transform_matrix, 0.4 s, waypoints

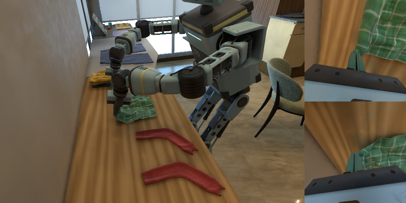R 633 -104 885, 27 18 -95, -96 4 -26, 2. L 637 177 886, 28 -18 -94, -96 -2 -28, 2. Base. Camera 618 974 1445, -18 -82 -55, -97 24 -4
right matrix: 0.013 -0.964 0.267 0.633 -0.984 0.035 0.175 -0.104 -0.178 -0.265 -0.948 0.885; gripper: 0.002
left matrix: -0.036 -0.960 0.277 0.637 -0.983 -0.015 -0.181 0.177 0.178 -0.279 -0.944 0.886; gripper: 0.002
base: 0.000 0.000 0.000

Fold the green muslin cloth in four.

right matrix: 0.003 -0.976 0.217 0.587 -0.988 0.031 0.154 -0.106 -0.157 -0.215 -0.964 0.908
left matrix: -0.027 -0.973 0.228 0.591 -0.986 -0.011 -0.165 0.175 0.163 -0.230 -0.959 0.909; gripper: 0.003
base: 0.000 0.001 0.000
